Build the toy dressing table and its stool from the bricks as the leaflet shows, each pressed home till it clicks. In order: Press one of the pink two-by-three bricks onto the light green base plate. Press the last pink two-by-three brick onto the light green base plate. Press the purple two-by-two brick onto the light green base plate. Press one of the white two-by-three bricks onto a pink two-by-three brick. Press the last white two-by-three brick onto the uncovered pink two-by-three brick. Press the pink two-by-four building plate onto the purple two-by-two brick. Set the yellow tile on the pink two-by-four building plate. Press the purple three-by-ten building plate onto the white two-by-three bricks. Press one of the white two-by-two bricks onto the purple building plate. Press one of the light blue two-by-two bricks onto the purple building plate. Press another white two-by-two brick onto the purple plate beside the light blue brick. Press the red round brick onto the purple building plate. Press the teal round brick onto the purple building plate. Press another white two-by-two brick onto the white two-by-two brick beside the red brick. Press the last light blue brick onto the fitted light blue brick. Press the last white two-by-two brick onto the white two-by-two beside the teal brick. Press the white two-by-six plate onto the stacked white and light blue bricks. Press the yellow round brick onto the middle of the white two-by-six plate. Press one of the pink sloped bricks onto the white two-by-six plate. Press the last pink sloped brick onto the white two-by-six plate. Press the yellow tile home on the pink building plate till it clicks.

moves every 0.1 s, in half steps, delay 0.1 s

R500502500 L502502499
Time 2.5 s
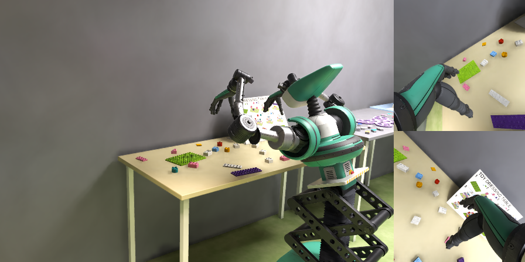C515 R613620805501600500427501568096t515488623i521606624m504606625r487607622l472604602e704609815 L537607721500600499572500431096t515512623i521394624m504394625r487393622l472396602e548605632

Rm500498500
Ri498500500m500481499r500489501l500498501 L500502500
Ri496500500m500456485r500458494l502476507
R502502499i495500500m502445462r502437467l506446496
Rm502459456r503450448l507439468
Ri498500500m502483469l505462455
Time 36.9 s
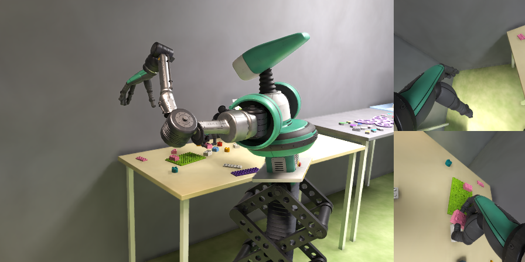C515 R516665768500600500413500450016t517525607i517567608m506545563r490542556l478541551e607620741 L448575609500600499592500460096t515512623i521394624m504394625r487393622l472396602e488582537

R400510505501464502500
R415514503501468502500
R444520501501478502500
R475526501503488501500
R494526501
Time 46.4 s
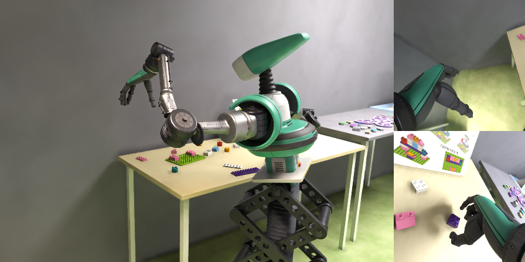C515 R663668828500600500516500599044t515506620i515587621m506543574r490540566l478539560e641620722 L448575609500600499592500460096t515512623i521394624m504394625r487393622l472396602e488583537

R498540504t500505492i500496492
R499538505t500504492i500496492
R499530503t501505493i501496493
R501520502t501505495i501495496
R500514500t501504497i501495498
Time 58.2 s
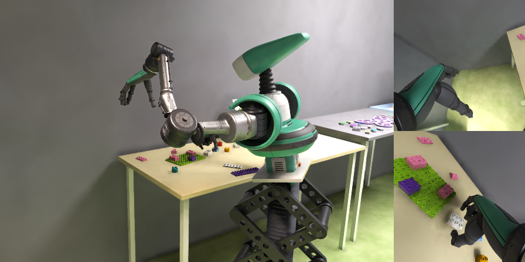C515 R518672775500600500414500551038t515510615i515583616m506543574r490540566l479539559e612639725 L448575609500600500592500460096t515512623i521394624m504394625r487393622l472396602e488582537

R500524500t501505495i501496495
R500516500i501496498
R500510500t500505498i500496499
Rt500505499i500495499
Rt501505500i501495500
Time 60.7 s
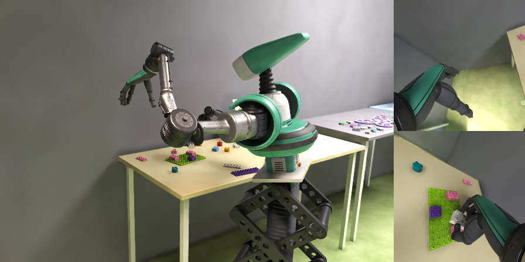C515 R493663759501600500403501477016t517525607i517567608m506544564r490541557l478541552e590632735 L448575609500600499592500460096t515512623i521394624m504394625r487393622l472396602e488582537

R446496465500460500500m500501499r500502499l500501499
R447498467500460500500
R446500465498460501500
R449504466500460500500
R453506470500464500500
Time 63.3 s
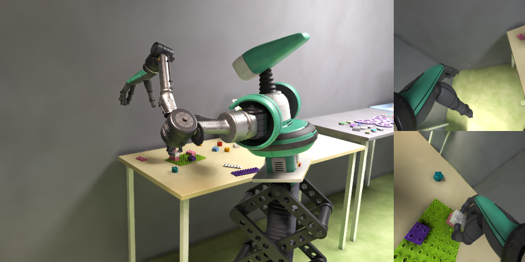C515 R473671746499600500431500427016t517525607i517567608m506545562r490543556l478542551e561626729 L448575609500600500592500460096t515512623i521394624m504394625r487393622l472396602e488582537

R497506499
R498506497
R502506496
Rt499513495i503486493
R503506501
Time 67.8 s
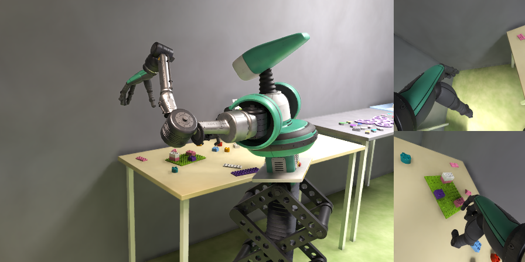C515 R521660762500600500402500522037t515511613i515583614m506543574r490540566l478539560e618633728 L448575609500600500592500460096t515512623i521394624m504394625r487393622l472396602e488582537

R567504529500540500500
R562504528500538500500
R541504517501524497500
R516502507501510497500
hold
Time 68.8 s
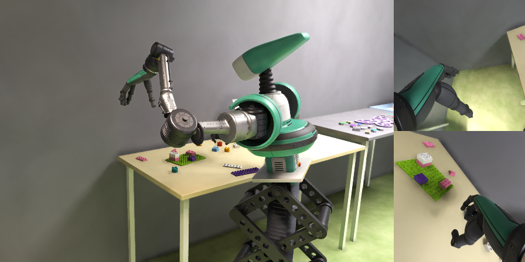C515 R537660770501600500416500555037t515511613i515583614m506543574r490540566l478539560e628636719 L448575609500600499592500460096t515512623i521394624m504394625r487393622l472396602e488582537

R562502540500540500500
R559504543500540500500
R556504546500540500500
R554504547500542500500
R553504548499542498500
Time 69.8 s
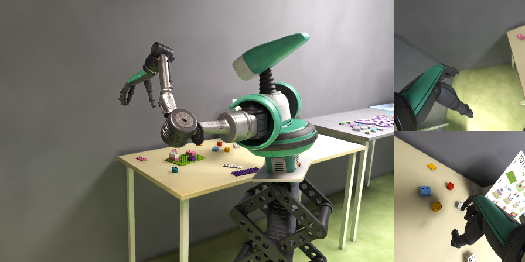C515 R565661794500600500472500596037t515511613i515583614m506543574r490540566l479539560e629640712 L448575609500600500592500460096t515512623i521394624m504394625r487393622l472396602e488582537

R550504551500542500500
R550502551500542500500
R552504550502540499500
R552506550502540499500
R552506550502540499500e488484531
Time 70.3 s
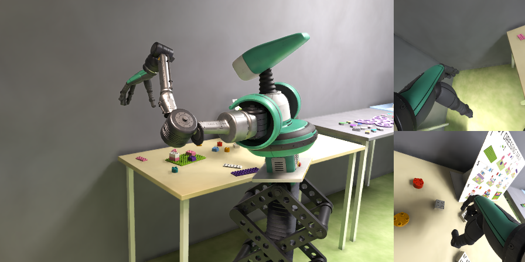C515 R578661807500600500508500600037t515511613i515583614m506543574r490540566l478539560e625640716 L448575609500600500592500460096t515512623i521394624m504394625r487393622l472396602e488582537

R552510550499540498500
R551514549499540498500
R541520540500536500500
R531526532502530499500
R518530517502520499500
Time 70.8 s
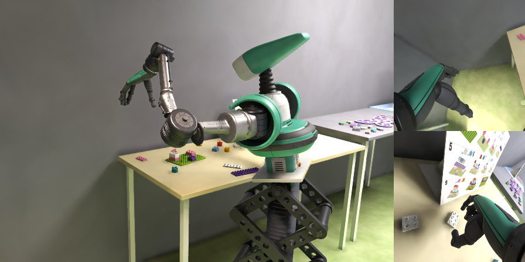C515 R590664819500600499540501591037t515511613i515583614m506543574r490540566l478539560e621637723 L448575609500600500592500460096t515512623i521394624m504394625r487393622l472396602e488583537

R507530507502510499500
R501524502
R500516500
hold
hold
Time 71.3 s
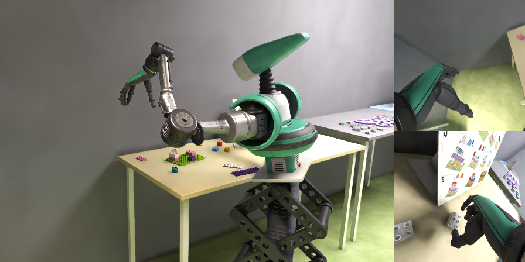C515 R592669820500600500547500588037t515511613i515583614m506543574r490540566l478539560e619638723 L448575609500600499592500460096t515512623i521394624m504394625r487393622l472396602e488583537

hold
R498516501
R499532503
R499540503
R499536503
R499526503
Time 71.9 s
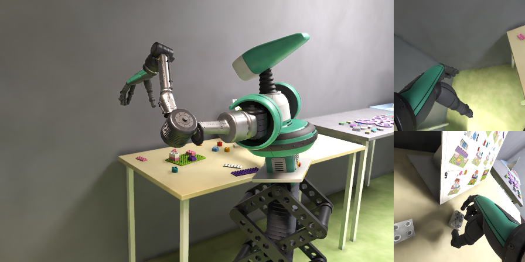C515 R591674821500600500547500589037t515511613i515583614m506543574r490540566l478539560e618639723 L448575609500600499592500460096t515512623i521394624m504394625r487393622l472396602e488583537

R500518500
R500510500
hold
hold
hold
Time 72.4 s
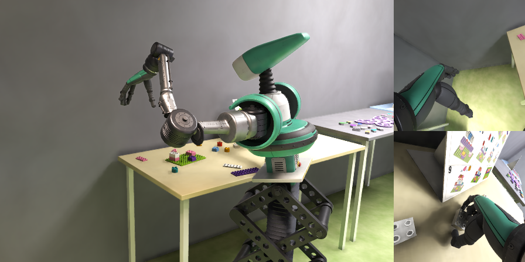C515 R591678821500600500546500589037t515511613i515583614m506543574r490540566l479539560e618639722 L448575609500600499592500460096t515512623i521394624m504394625r487393622l472396602e488583537

R500504500t501505494i501495494
hold
Rt501505495i501496495
Rt500505498i500496498
Rt500505499
Rt500502500
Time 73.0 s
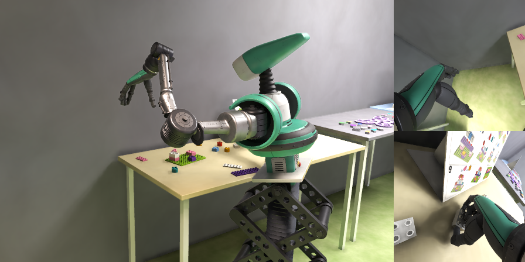C515 R591678821500600500546500589028t516517607i516577608m506543574r490540566l479539560e618639722 L448575609500600499592500460096t515512623i521394624m504394625r487393622l472396602e488583537

Rt501507499i501493498m500500498r500500498l500500498
Rt501511498i502488496m500500497r500500497l501500497
R500492500t501513497i502488496m500500497
R497478499498498501500t501514497i502487496m500500497r500500497l501501497
R487458494500490500500m500500497r500500497
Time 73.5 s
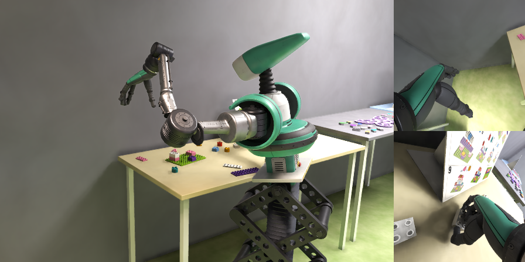C515 R591677821500600500546500589026t516519607i516576607m506543571r491540563l479539557e618639722 L448575609500600499592500460096t515512623i521394624m504394625r487393622l472396602e488583537

R469448484500480500500m500500497l500500498
R439450469500470500500m500500497r499500497l500500498e514492501
R415460456500464500500e509496499
R400474448500460500500m500500497r500501497l500501498e502500499
R394486445498460501500e495504499
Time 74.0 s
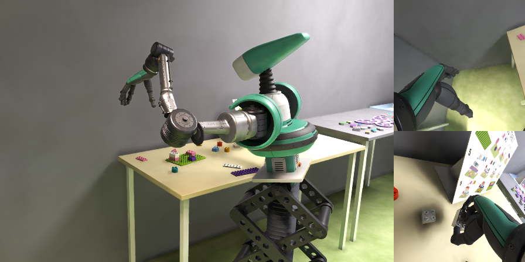C515 R578666814500600500526500597026t516519607i516576607m506544566r490540559l479540554e620638722 L448575609500600499592500460096t515512623i521394624m504394625r487393622l472396602e488582537

R393494444498460501500e490502504
R393496444500460500500m500501498r500501499l500501498e487500506
R394496445501460502500e483498510
R392494446499462503500
R394496445498462501500r499501499
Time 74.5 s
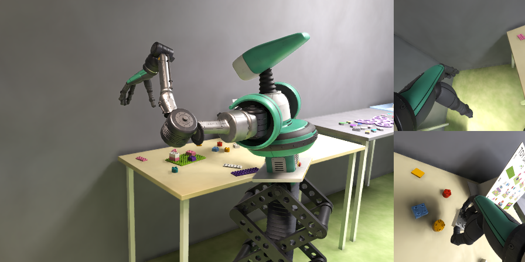C515 R554664801500600500494500600027t516519607i516576607m506544563r490542557l478541551e618639722 L448575609500600499592500460096t515512623i521394624m504394625r487393622l472396602e488582537

R394494445498460501500
R394496445501460502500
R394496445501460502500
R394496445499460503500
R394494445498460501500
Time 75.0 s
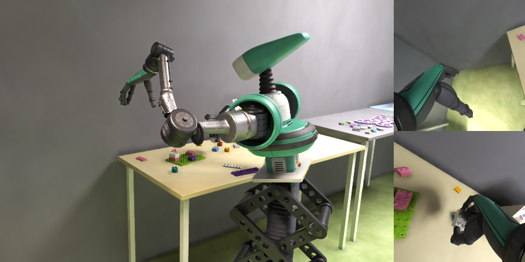C515 R524662785500600500458500591027t516519607i516576607m506545563r490542556l478542551e609639726 L448575609500600499592500460096t515512623i521394624m504394625r487393622l472396602e488582537

R394496445498462501500
R394500445501462502500
R407506451501466502500
R422514461499470503500
R452524475498480501500
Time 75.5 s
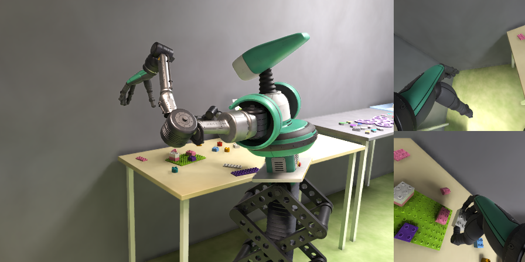C515 R499661771500600500431500573027t516519607i516576607m506545563r490542556l478542551e595638729 L448575609500600499592500460096t515512623i521394624m504394625r487393622l472396602e488582537

R478530490
R496526498
R500514500
R500508500501500502500
R500504500
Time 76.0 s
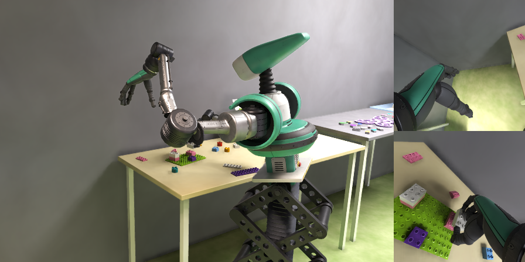C515 R494666769500600500427500568027t516519607i516576607m506545563r490542556l478542551e591639728 L448575609500600499592500460096t515512623i521394624m504394625r487393622l472396602e488582537

hold
hold
hold
R497512499501500497500
R493520497503500493500
R493524497
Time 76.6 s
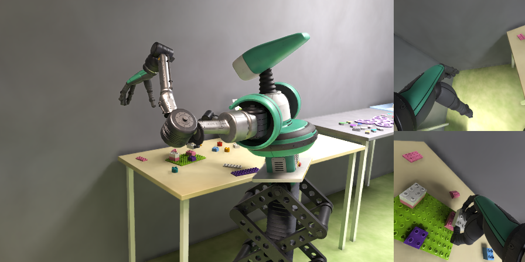C515 R494668769501600500427500568027t516519607i516576607m506545563r490542556l478542551e591639728 L448575609500600499592500460096t515512623i521394624m504394625r487393622l472396602e488582537

R496520498502502496500
R499518498
R499514498
R501508502
R502506503
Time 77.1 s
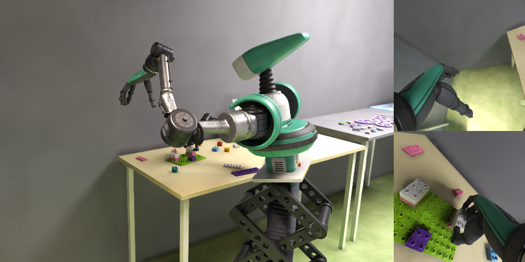C515 R493671769503600502427501569027t516519607i516576607m506545563r490542556l478542551e590640727 L448575609500600500592500460096t515512623i521394624m504394625r487393622l472396602e488582537

R499506503
Rt500513496i502487497r500501500
R497506499
R498506497
R501506497
R503506498
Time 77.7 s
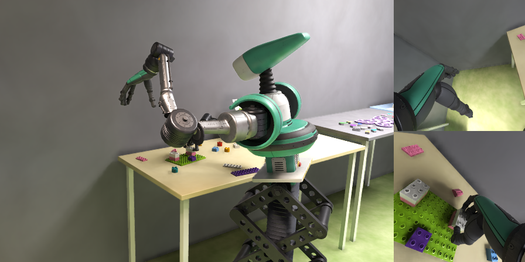C515 R493671769503600502427501569027t516519607i516576608m506545563r490543556l478542551e590640727 L448575609500600500592500460096t515512623i521394624m504394625r487393622l472396602e488582537

R502508499
R500510500
R500520500
R500530500
R501540502
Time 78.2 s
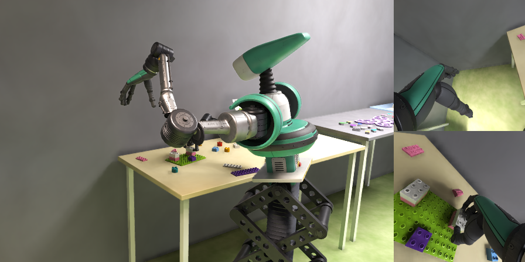C515 R493672769503600502427500569026t516519607i516576608m506545563r490543556l478542551e590640727 L448575609500600500592500460096t515512623i521394624m504394625r487393622l472396602e488582537

R501548502
R503546501
R503544501
R501532502
R502520499
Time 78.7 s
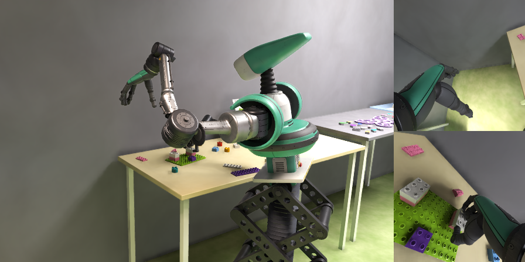C515 R493673769501600504427498569027t516519606i516576607m506545563r490543556l478542551e590641726 L449575608500600500592500460096t515512623i521394624m504394625r487393622l472396602e488582536

R502516499
hold
hold
hold
hold
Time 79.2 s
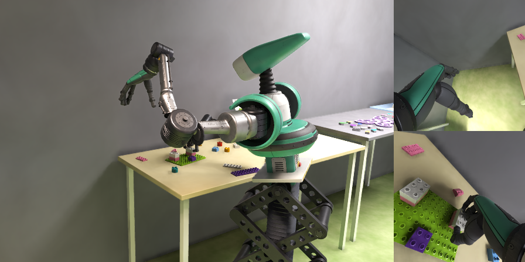C515 R493672769502600503427500569027t516519607i516576608m506545563r490543556l478542551e590641726 L448575609500600500592500460096t515512623i521394624m504394625r487393622l472396602e488582537

R500516500t501510498i502489497
R500514500t500508498i501491498
R500512500t500506498i501493498
R502510499t500505499i500494499
R502506499t500504499i501495499
R500500500
R500484500i500496499m500500501r500500501l500500501
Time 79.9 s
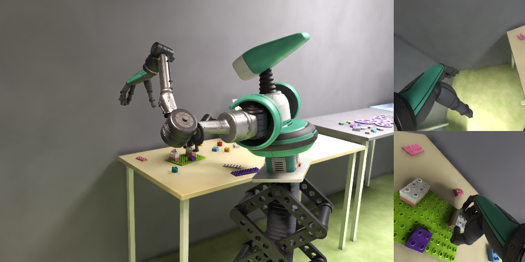C515 R493672769503600502427501569027t516519607i516576607m506545563r490543556l478542551e590641726 L448575609500600500592500460096t515512623i521394624m504394625r487393622l472396602e488582537

R504466502500502500500t500503499i500496499
R520450509498512501500m500500502r500499501
R539448518498524501500r500499501l501499501
R559452527498532501500
R573458535498538501500
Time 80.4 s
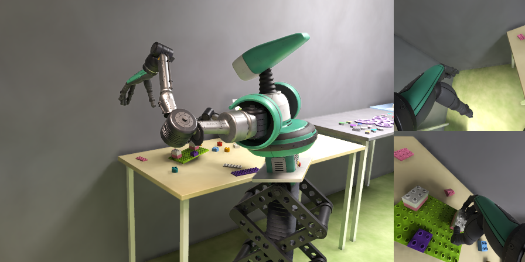C515 R498662771503600501435501576027t516518607i516577608m506545565r490542558l478541552e591639728 L448575609500600500592500460096t515512623i521394624m504394625r487393622l472396602e488582537

R582464539498540501500e540488511
R585466539499540503500e540488511
R586468541499540503500
R582472539498540501500
R572476533500534500500
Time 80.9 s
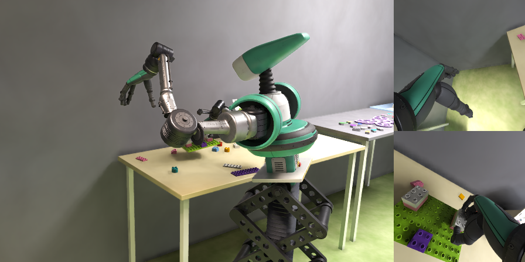C515 R519653781500600500465500594027t516519607i516577608m506545565r490542558l479541552e601638729 L448575609500600499592500460096t515512623i521394624m504394625r487393622l472396602e488583537

R558482526500528500500
R539488518500518500500
R523494511499512498500
R511498507
R504500502500502500500
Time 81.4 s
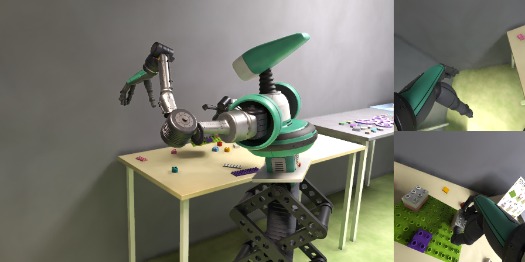C515 R530649786501600500483500598027t516519607i516577608m506545565r490542558l479541552e605637729 L448575609500600500592500460096t515512623i521394624m504394625r487393622l472396602e488583537

hold
hold
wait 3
B501503503
B502513510
B503527522
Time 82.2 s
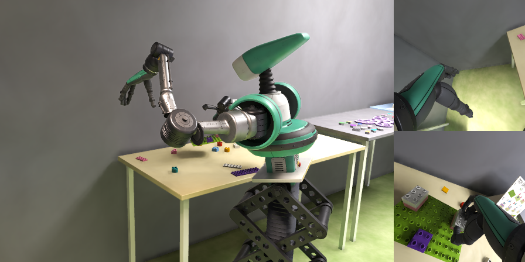C515 R529649786500600500482500598027t516519607i516577608m506545565r490542558l479541552e605637729 L448575609500600499592500460096t515512623i521394624m504394625r487393622l472396602e488583536

B504542533
B506553542
B507561548
B507564551
B506564551
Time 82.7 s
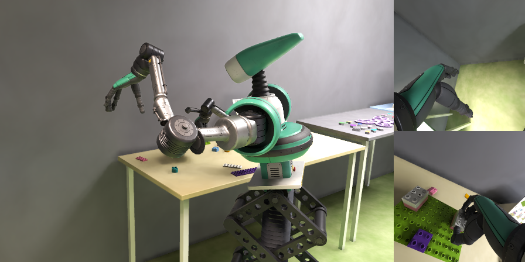C515 R500649760501600500471500596027t516519607i516577608m506545565r490542558l479541552e582637712 L440575574500600499596500471096t515512623i521394624m504394625r487393622l472396602e489583507

B506560548
B505552543
B504541534
B503527523
B502513510
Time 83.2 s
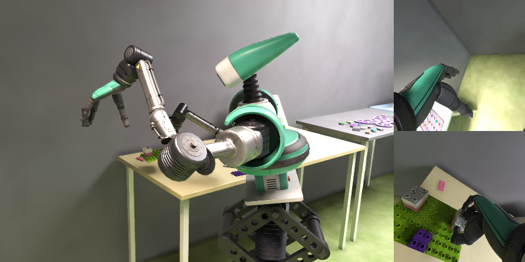C515 R468649721501600501457500590027t516519607i516577608m506545565r490542558l479541552e554637685 L436575528501600500599499485096t515512623i521394624m504394625r487393622l472396602e495583467

B504503505
B508501506
R500504504498500501500 B516503513
Ri501494498 B522506519
B529508525
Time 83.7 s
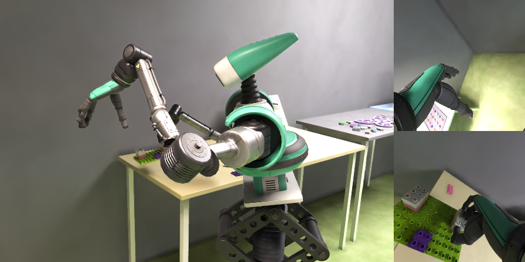C515 R458649713500600500453500588027t516519607i516577608m506545565r490542558l479541552e547637681 L435574519500600499599500490096t515512623i521394624m504394625r487393622l472396602e495583462

R495502496 B533509529
B537510532
B539510534
B541510535
B541510536
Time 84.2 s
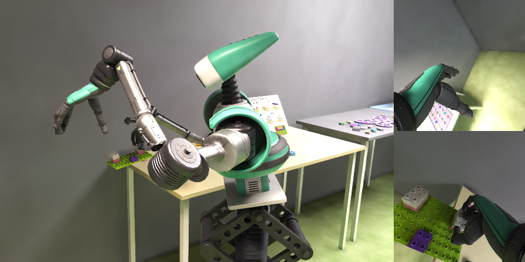C515 R427649698500600500444500583027t516519607i516577608m506545565r490542558l479541552e518637675 L423575503500600499600500500096t515512623i521394624m504394625r487393622l472396602e489583452

B541511535
B539510534
B535509531
B530508527
B525507522
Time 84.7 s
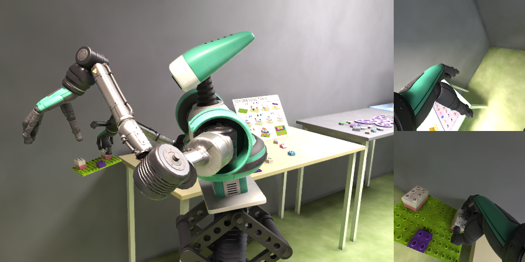C515 R392649677501600500435500576027t516519607i516577608m506545565r490542558l479541552e486637666 L412575482501600500599499512096t515512623i521394624m504394625r487393622l472396602e484583441

B520505517
B513503511
hold
hold
hold
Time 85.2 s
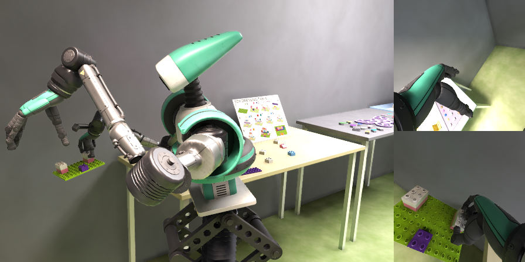C515 R377649666501600500431500572027t516519607i516577608m506545565r490542558l479541552e472637660 L408575473501600500598499517096t515512623i521394624m504394625r487393622l472396602e482583435

hold
Rt499503499i501495498m500500501l500500501
hold
hold
hold
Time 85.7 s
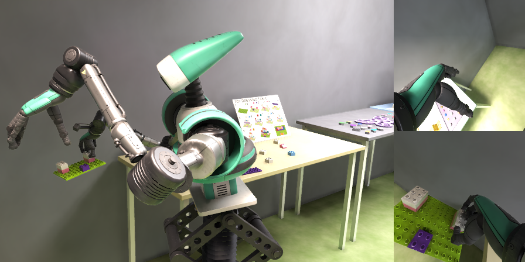C515 R378649666500600500431500572027t516519607i516577608m506545565r490542558l478541553e473637660 L408575473501600500598499517096t515512623i521394624m504394625r487393622l472396602e482583435

hold
hold
hold
R500490500
R500478504500504500500
R500468523500512500500
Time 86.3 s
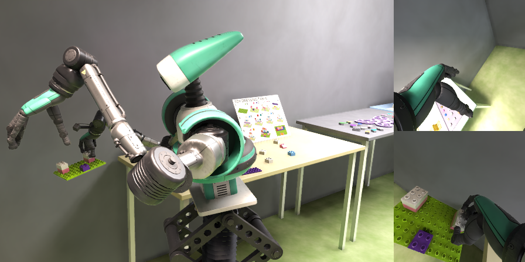C515 R378649666500600500431500572027t515519607i516577608m506545565r490542558l478541553e472637660 L408575473501600500598500517096t515512623i521394624m504394625r487393622l472396602e482583435

R499472548500522500500
R496484578500530500500
R495500599500536500500
R496510608501540502500
R497514610501542502500
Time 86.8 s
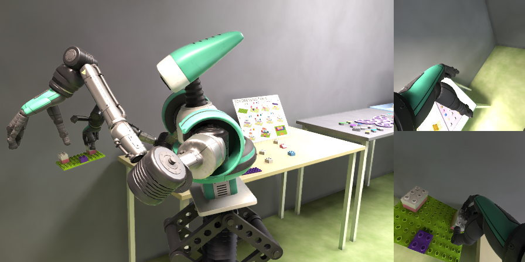C515 R377643678501600500444500583027t515519607i516577608m506545565r490542558l478541553e468633662 L409575473500600500598500517096t515512623i521394624m504394625r487393622l472396602e482583435

R496518608501542502500
R497520610501542502500
R505522607501540502500
R515524606503540501500e475464513
R534526601503540501500
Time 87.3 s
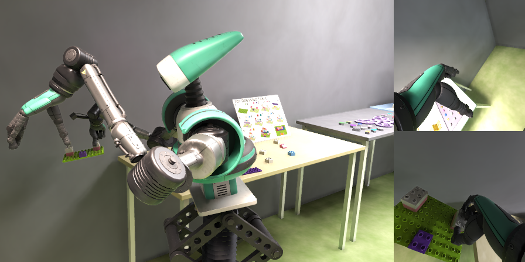C515 R376647708500600500480500598027t515519607i516577608m506545565r490542558l478541553e461627663 L408575473500600500598500517096t515512623i521394624m504394625r487393622l472396602e482583435

R550528594503542501500
R566530581503542501500
R579530569503542501500
R589530558503540501500
R594530550502540499500
